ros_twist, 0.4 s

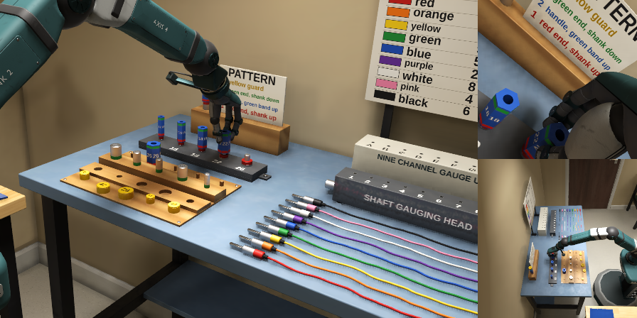R 765 -22 72, 0 0 -100, 100 -6 0, 18, tips 15 31 124, 24 63 125, 7 64 125. Base. Camera -227 -685 505, 79 49 -38, 55 -84 5

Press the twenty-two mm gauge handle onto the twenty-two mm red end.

twist: {linear: {x: -0.003, y: 0.001, z: -0.040}, angular: {x: 0.00, y: 0.00, z: 0.00}}
gripper: {position: 0.003}
thumb: {thumb_x: 0.000, thumb_y: 0.000, thumb_z: 0.000}
index: {index_x: 0.000, index_y: 0.000, index_z: 0.000}
middle: {middle_x: 0.000, middle_y: 0.000, middle_z: 0.000}
cmd_vel: {linear: {x: 0.000, y: 0.000}, angular: {z: 0.000}}
